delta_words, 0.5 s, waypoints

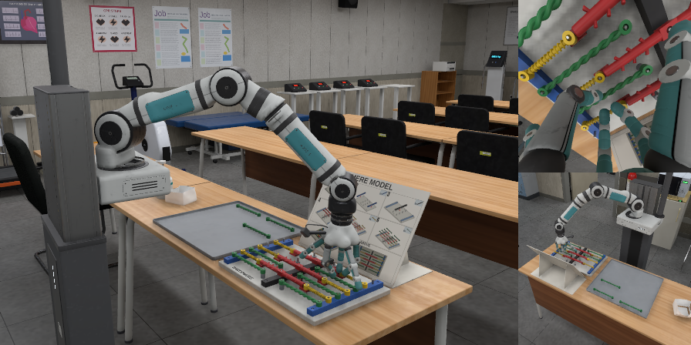R 218 619 1321, -2 100 4, 80 0 59, 21, tips 0 -18 146, 112 -36 130, 11 15 146, -11 15 147, -112 -37 130. Base. Camera 1404, 0 24 97, 100 1 0

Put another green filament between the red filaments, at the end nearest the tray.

R left 81 up 19 away 165 tipnear 2 tipright 1 close 1t500500500i499500500m500500500r501499501l500500500 B500500500
